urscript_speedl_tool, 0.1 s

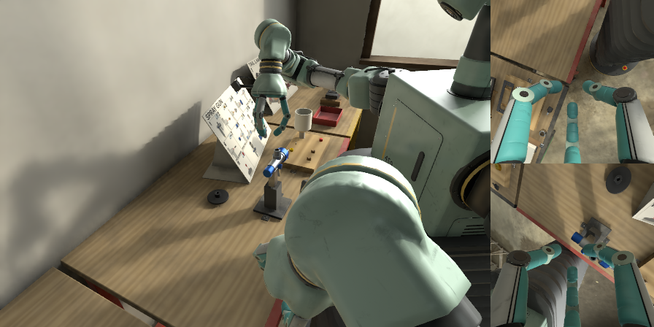R 39 361 681, -10 92 -37, 45 38 81, 38, tips 0 -27 146, 23 14 146, -23 13 147. L 42 361 221, -10 92 38, 93 -5 37, 35, tips 0 26 147, 22 -13 147, -22 -12 147. Base. Camera 644, -3 57 82, 100 6 0

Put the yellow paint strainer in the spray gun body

speedl(in_tool([0.000, 0.000, 0.000, 0.00, 0.00, 0.00]), a=5) # right
rq_move(187) # right
set_thumb([0.000, 0.000, 0.000]) # right
set_index([0.000, 0.000, 0.000]) # right
set_middle([0.000, 0.000, 0.000]) # right
speedl(in_tool([0.000, 0.000, 0.000, 0.00, 0.00, 0.00]), a=5) # left
rq_move(192) # left
set_thumb([0.000, 0.000, 0.000]) # left
set_index([0.000, 0.000, 0.000]) # left
set_middle([0.000, 0.000, 0.000]) # left
set_base([-0.011, 0.004, -0.30])
